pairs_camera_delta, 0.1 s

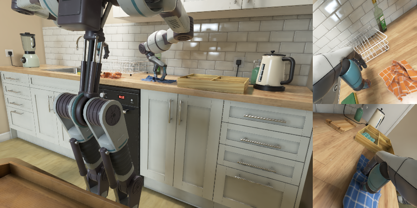R 27 -197 1536, -2 97 25, 88 14 -46, 23, tips 20 29 154, 30 70 155, 6 74 155. L -444 -393 1677, -3 97 26, -47 21 -86, 45, tips 22 -25 153, 30 -91 154, 5 -91 155. Base. Camera 1128, 3 -97 -25

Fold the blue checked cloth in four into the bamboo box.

R: position x=+1 y=+5 z=+1 rotation rx=-0.4 ry=+0.1 rz=-0.5 grip=-6 thumb thumb_x=+1 thumb_y=+0 thumb_z=+0 index index_x=+0 index_y=-8 index_z=-1 middle middle_x=+0 middle_y=-5 middle_z=+0 | L: position x=+1 y=+0 z=+1 grip=+1 thumb thumb_x=+0 thumb_y=+0 thumb_z=+0 index index_x=+0 index_y=+0 index_z=+0 middle middle_x=+0 middle_y=+0 middle_z=+0 | base forward=+0 left=+0 turn_left=+0.0
